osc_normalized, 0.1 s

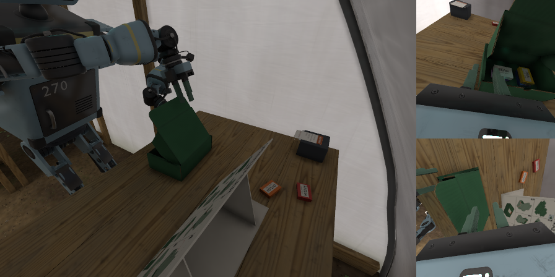R 568 110 267, 37 -5 -93, 92 -13 37, 32. L 492 205 105, 90 -14 -41, -16 -99 0, 32. Base. Camera 886 -494 544, -29 78 -56, 93 36 1

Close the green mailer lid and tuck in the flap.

[0.001, 0.002, -0.001, -0.001, -0.001, -0.005, -0.32, 0.022, -0.019, -0.040, -0.004, -0.041, 0.000, 0.41, 0.000, 0.000, 0.000]
